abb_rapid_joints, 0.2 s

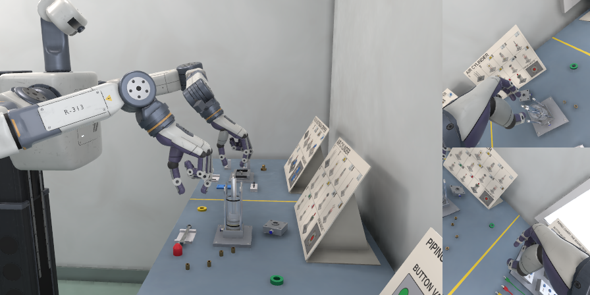R joints 55 81 -41 117 77 -71 25, 499 -370 272, 0 0 -100, 99 17 0, 18, tips 16 24 124, 16 70 126, 6 44 74, -10 40 66, -22 40 59. L joints 102 21 -100 104 63 -77 87, 561 1 237, -1 -1 -100, -100 2 1, 35, tips 15 -22 125, 24 -72 126, 6 -71 125, -10 -40 66, -21 -39 59. Torso joints 709. Base. Camera 629 -1146 517, -9 98 -20, 100 9 -1
T_ROB_R: MoveAbsJ [55.1,81.3,-41.2,117.3,76.9,-70.9,24.9], vmax, fine, tool0;
T_ROB_R: g_MoveTo 17.7;
T_ROB_R: Set_thumb [15.5,24.0,124.4];
T_ROB_R: Set_index [15.5,69.9,125.9];
T_ROB_R: Set_middle [6.5,43.5,73.8];
T_ROB_R: Set_ring [-9.7,40.1,66.1];
T_ROB_R: Set_little [-21.8,39.6,59.4];
T_ROB_L: MoveAbsJ [102.1,21.3,-100.1,103.7,62.8,-76.8,87.1], vmax, fine, tool0;
T_ROB_L: g_MoveTo 34.6;
T_ROB_L: Set_thumb [15.5,-21.8,124.7];
T_ROB_L: Set_index [24.0,-71.6,125.7];
T_ROB_L: Set_middle [6.1,-71.2,125.5];
T_ROB_L: Set_ring [-9.6,-40.2,66.4];
T_ROB_L: Set_little [-21.4,-39.2,59.2];
Set_torso [708.8];
Set_base [0.0,0.0,0.0];

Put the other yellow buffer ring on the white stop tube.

T_ROB_R: g_MoveTo 18.1;
T_ROB_R: Set_thumb [15.5,23.7,124.5];
T_ROB_R: Set_index [15.6,70.4,125.8];
T_ROB_R: Set_middle [6.4,43.7,73.3];
T_ROB_R: Set_ring [-9.7,40.0,65.7];
T_ROB_R: Set_little [-21.7,39.6,59.5];
T_ROB_L: g_MoveTo 44.0;
T_ROB_L: Set_thumb [14.5,-8.8,126.7];
T_ROB_L: Set_index [21.0,-87.6,127.7];
T_ROB_L: Set_middle [5.1,-54.2,111.5];
T_ROB_L: Set_little [-21.2,-39.3,59.2];
Set_base [0.0,0.1,0.0];
